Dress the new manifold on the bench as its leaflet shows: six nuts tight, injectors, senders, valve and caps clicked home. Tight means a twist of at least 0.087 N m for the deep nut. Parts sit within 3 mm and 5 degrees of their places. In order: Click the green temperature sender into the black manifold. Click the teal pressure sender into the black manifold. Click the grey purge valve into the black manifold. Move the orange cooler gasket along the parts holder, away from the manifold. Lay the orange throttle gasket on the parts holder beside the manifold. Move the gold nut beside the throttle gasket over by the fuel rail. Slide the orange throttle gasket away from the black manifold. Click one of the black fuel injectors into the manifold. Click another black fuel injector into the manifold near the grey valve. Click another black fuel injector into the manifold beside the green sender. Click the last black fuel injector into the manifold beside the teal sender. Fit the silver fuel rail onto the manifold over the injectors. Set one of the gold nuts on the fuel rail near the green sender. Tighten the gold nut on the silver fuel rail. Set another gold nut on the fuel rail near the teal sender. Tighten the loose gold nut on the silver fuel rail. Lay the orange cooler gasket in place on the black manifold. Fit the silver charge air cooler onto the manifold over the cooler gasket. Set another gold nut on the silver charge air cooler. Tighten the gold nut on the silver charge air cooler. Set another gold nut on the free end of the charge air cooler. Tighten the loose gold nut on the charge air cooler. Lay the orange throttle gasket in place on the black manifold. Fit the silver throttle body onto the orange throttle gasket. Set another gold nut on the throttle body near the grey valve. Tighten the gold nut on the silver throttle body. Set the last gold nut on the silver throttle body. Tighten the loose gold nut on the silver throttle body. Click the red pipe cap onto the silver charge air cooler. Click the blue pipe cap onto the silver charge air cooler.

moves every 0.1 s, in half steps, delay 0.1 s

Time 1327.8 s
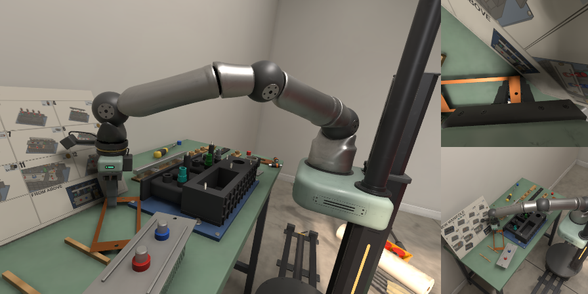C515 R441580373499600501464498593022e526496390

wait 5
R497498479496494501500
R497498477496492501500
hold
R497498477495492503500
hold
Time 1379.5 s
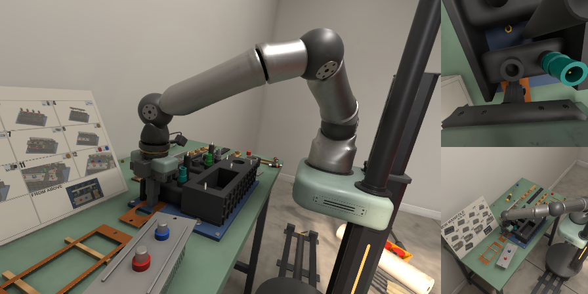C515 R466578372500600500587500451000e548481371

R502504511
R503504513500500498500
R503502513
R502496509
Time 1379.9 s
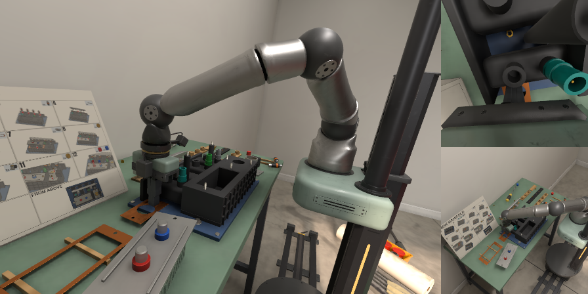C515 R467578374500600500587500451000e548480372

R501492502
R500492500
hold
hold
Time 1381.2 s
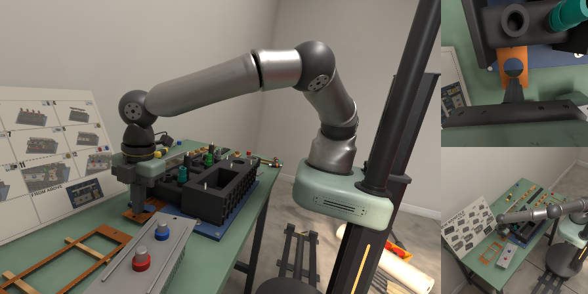C515 R460577359500600501592500461000e545488371

R488510473
R494514488
R499510496
hold
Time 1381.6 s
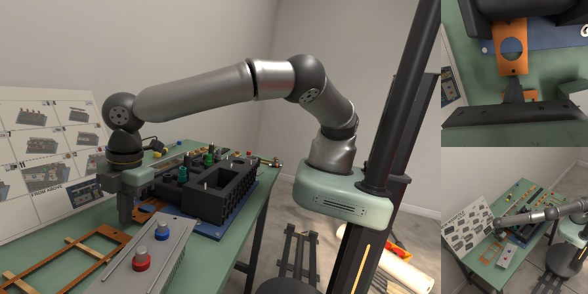C515 R457578352501600501592500460000e542494371

hold
hold
R504500511
R507500522
R510498527
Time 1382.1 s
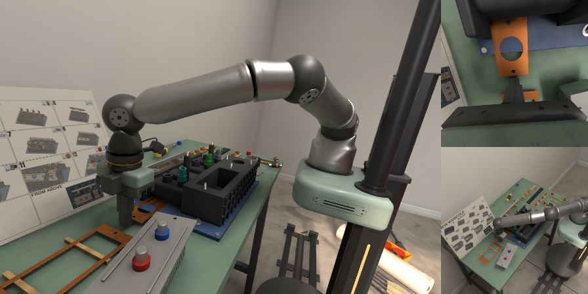C515 R458579353500600500592500460000e542493371

R512500527
R512500527
R512498527
R511498525
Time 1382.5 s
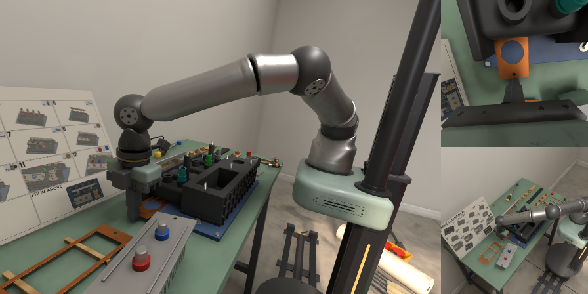C515 R460579359500600500592500460000e544489371

R510500521e509490498
R505502514500500500500e505498495
R501500504
hold
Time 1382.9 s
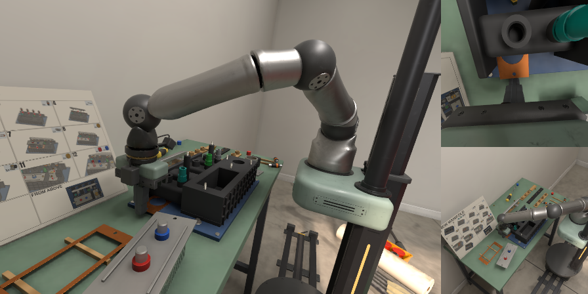C515 R462579364500600500592500460000e546486371

hold
R503500505
R506500512
R506500512
R504500511
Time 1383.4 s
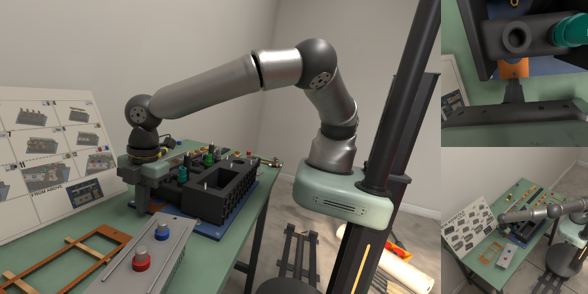C515 R463579365500600500592500460000e546485371

hold
hold
hold
R503500505
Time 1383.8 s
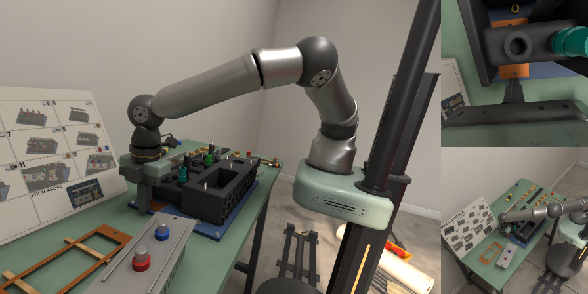C515 R463579366500600500592500460000e546485371

R506500512
R507500514
R506500512
hold
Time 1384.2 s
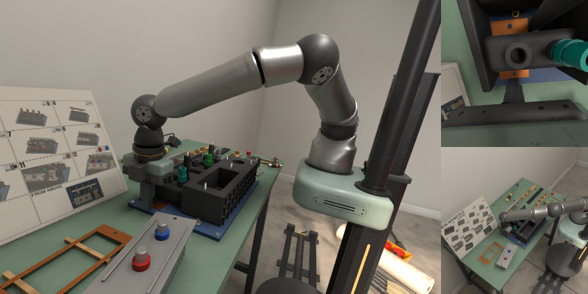C515 R464579368500600500592500460000e547483371

hold
hold
R503500507500502500500
R505500514500504500500
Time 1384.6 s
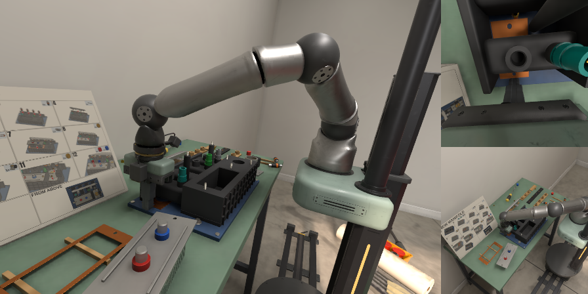C515 R464579369500600500592500460000e547483371

R505500514500504500500
R506500512500504500500
hold
hold
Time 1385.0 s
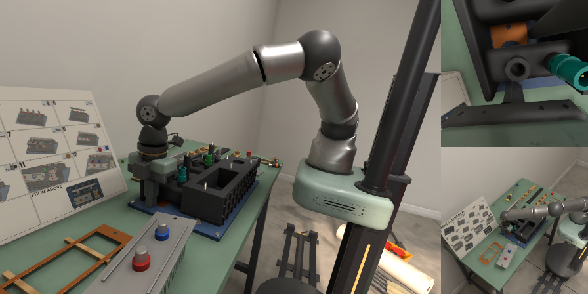C515 R466579372500600500590500457000e547481372

hold
R503500507500504500500
R506500512500508500500
R505500514500510500500
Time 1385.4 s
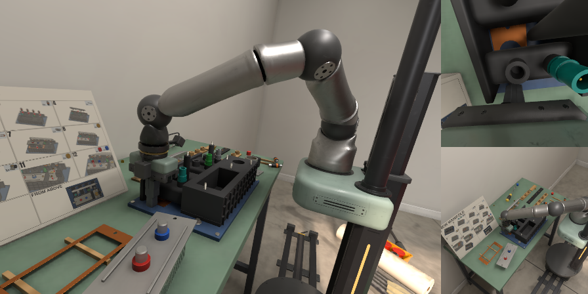C515 R466579373500600500590500456000e547481372

R504500511500508500500
hold
R501500502500502500500
hold
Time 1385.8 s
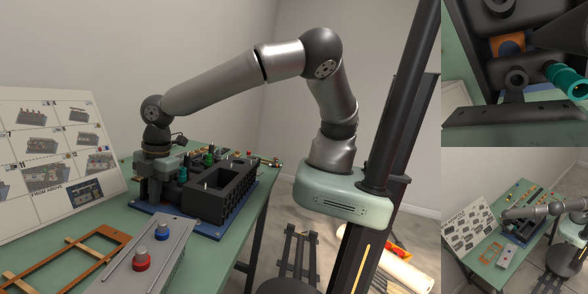C515 R467579374500600500588500452000e548480372

hold
R500488500
R499476498
R496466493
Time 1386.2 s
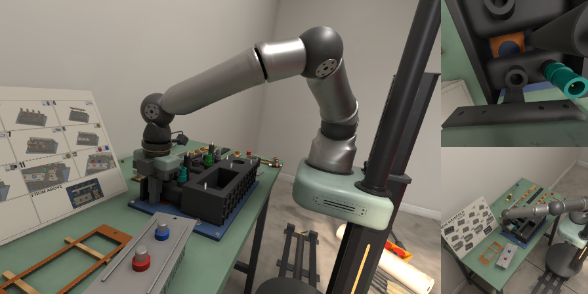C515 R467577374500600500587500451000e548480372

R494464488500498500500
R494458490500490500500
R496452493500478500500
R496454501500452500500e505478514
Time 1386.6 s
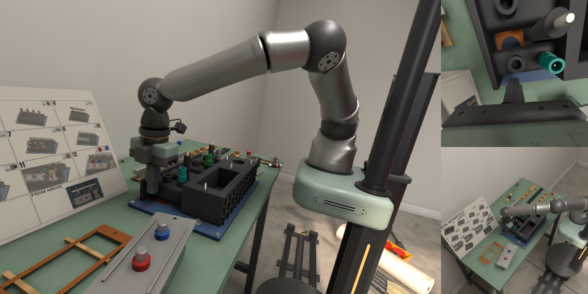C515 R466568372500600500590500456000e549476373

R497458503500428500500
R498458508500416500500
R501458513500414500540
R500462518500412500540
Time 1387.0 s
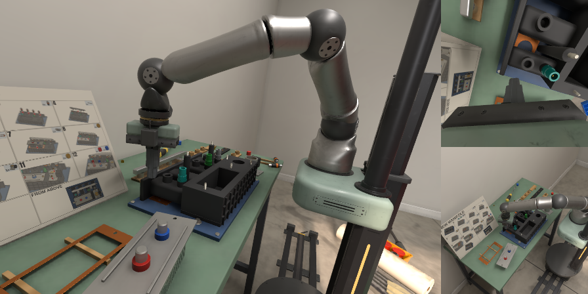C515 R465559374500600500600500509000e550470378

R501466523500410500540
R503474530500412500535e499470533
R504484534500414498500e497474530
R503506531502422499500e494482527
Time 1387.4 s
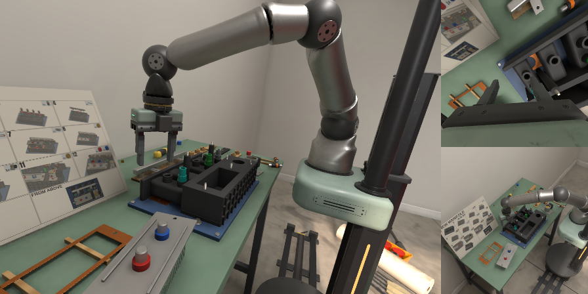C515 R466552379500600500572500569065e550462386

R502524525500434500500e491492522
R503534515500460500500
R500536508500486500500
R500524502
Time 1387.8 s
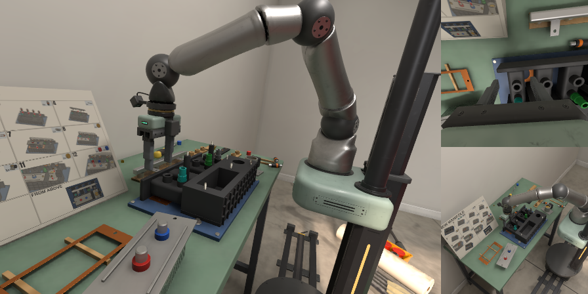C515 R466557384500600500540500592065e548460390

hold
hold
hold
R500516500
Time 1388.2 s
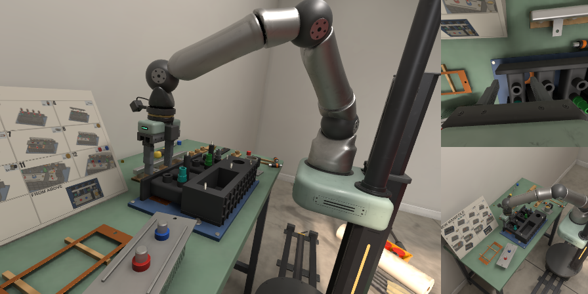C515 R466559384500600500540500592065e547461390

R502534500
R500544500
R500544500
R500546500
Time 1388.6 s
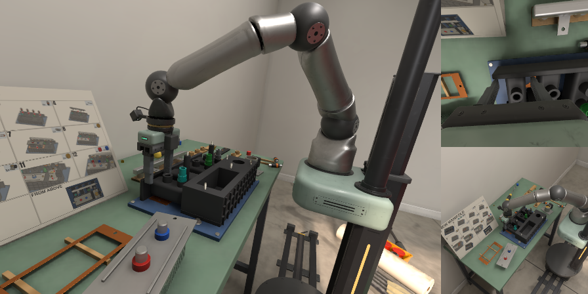C515 R466566384500600500540500592065e545463389

R500546498
R500538498
R500530500
R500518502
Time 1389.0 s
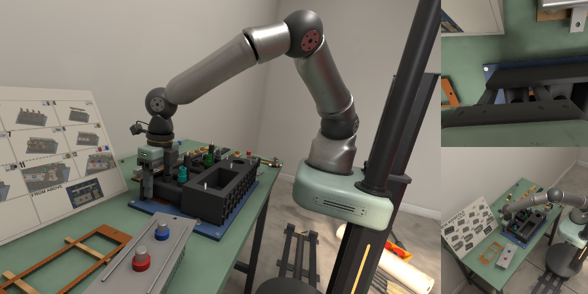C515 R466575384500600500540500592065e543468388

R500506500
hold
hold
R497502495
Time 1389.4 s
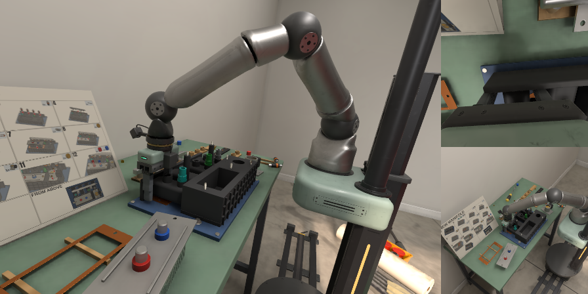C515 R466577384500600500540500592065e542469388

R496504491
R497508493
R498508500
R501506506
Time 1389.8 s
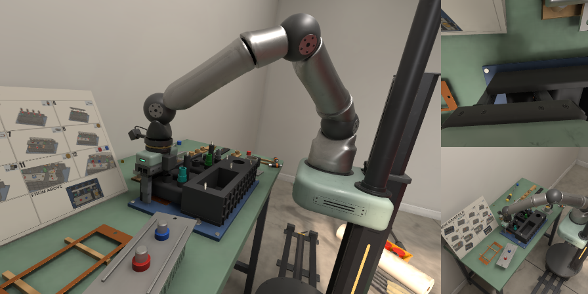C515 R466578383500600500540500592065e541470388

R506502512
R507502514
R505502514
R503498507
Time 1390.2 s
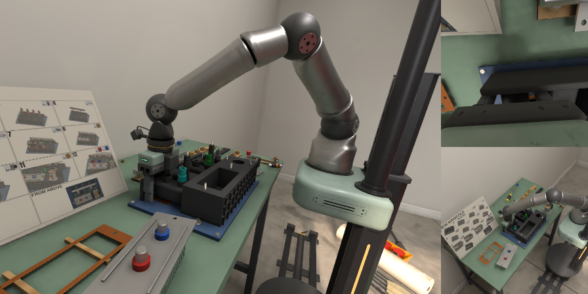C515 R467578385500600500540500592065e541469388

R500494502
R496492491
R494496482
R495504485
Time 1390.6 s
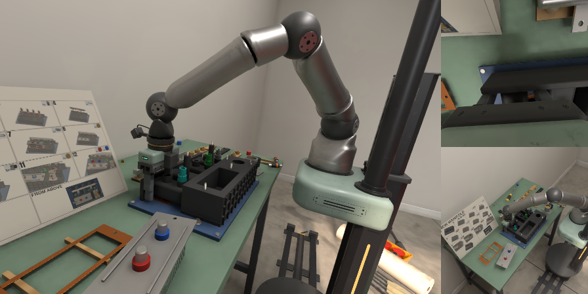C515 R466577384500600500540500592065e542469389

R497510495
R501508504
R504502511
R505502514e502498499
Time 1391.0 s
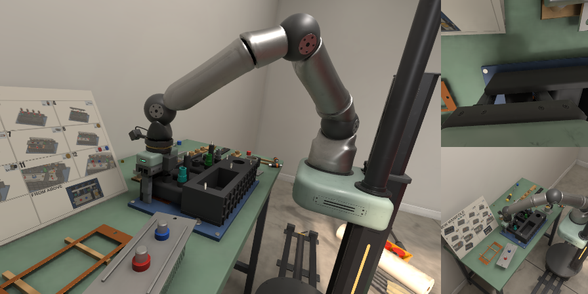C515 R466578383500600500540500592065e541470388

R505502514
R504498507
R500494502
R494494488
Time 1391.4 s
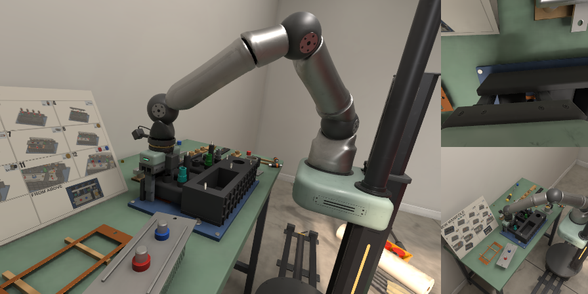C515 R467578386500600500540500592065e542469388

R492496482
R495504486
R499510494
R501508502
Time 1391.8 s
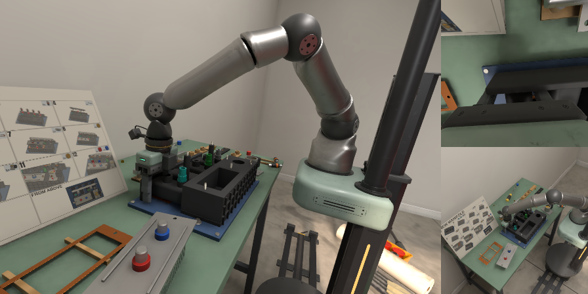C515 R466578383500600500540500592065e541470387

R504502509
R505502514
R505502514
R504498509
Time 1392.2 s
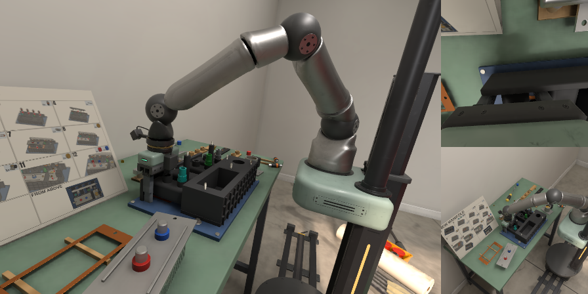C515 R466578385500600500540500592065e541470388

R501494502
R500494500
R500496500
hold
